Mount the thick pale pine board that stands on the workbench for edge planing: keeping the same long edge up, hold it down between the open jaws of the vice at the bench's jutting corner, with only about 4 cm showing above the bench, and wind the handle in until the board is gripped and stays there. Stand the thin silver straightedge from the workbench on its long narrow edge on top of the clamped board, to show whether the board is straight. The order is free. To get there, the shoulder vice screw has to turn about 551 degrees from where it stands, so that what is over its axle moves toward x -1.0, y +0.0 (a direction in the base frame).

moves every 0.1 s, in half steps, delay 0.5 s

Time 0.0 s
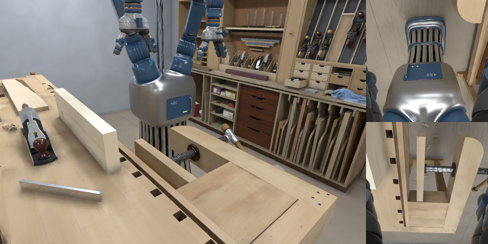C523 R456521468500600500578500562114t500428616i515570617m485570617e424459538 L532530514500600500422500438115t500572616i515429617m485429617e525461589

hold
R481498500t500505500i500494500m500494500 L512510503496500502500
R449498500499500502500t500511500i500488500m500488500 L532526505491502504500
R421498499t500511500 L551544508485504505500
R403496498496500502500t500510499i500490499m500490499 L565556511480506509500
R394496497t500508500 L573562511479506511500
R393496499498500503500t500506501i500496501m500496501 L577564512478506510500
R393498499t500501500i500499500m500499500 L575566510478506510500
R392498498498500503500t500501500i500498500m500498500 L572568508478504510500
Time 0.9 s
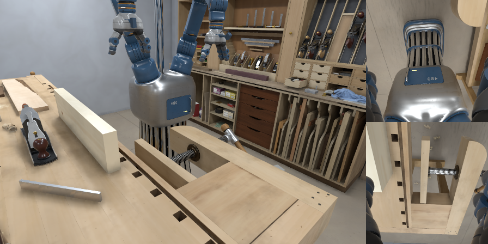C523 R446521468499600499578501562101t500437617i515561618m485561618e422458541 L539536515497600494421494439115t500572616i515429617m485429617e529461592

R393498496498500503500t500510500i500491500m500491500 L572572504477504512500
R394496497498500503500t500501499i500499499m500499499 L570574500475506511500
R408498498498500503500t500504500i500496500m500496500 L567576494475508511500
R424498498t500498499i500502500m500502500 L562578491474508512500
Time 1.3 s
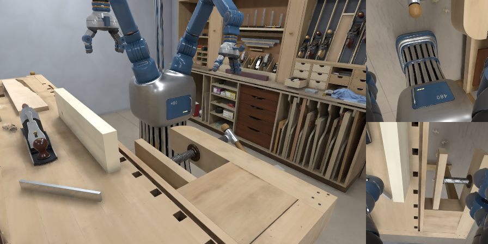C523 R425520467498600498578503562089t500444617i515555618m485555618e419458545 L553549517490597480419480444115t500572616i515429617m485429617e538463595

R449498500499500502500 L545558492480504509500
R479498499 L519524495491502504500
R495500501t500499500
hold
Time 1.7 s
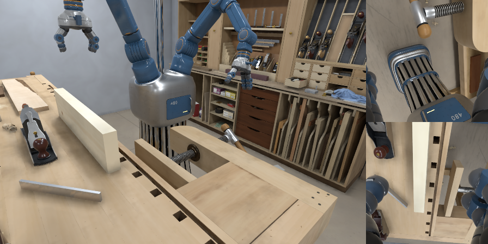C523 R400519466496600496578506563081t500448616i515551617m485551617e416459544 L571567517479590462420462455115t500572616i515429617m485429617e557474596

hold
hold
hold
R502498501
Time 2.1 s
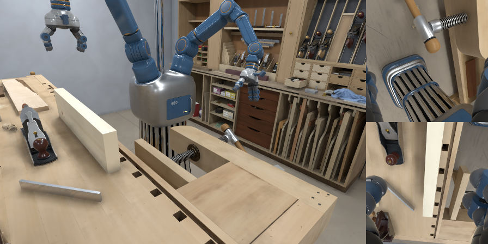C523 R393519466495600496578507563083t500447616i515552618m485552618e415459543 L577575516474585454420455460115t500572616i515429617m485429617e566481597

hold
R500500500
R500500500
hold
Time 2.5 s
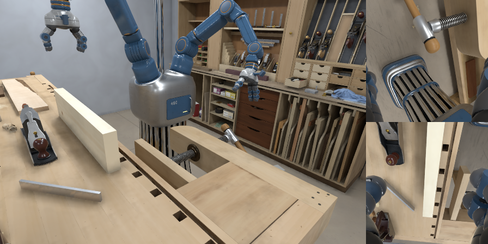C523 R393519466495600496578507563084t500446616i515552618m485552618e415459543 L577575516474585454420455460115t500572616i515429617m485429617e565481597

hold
R500506500e500508500 L499506502e502508504
R500520500e500520500 L499518502e502520504
R500532500e500532500 L500532500e501532503
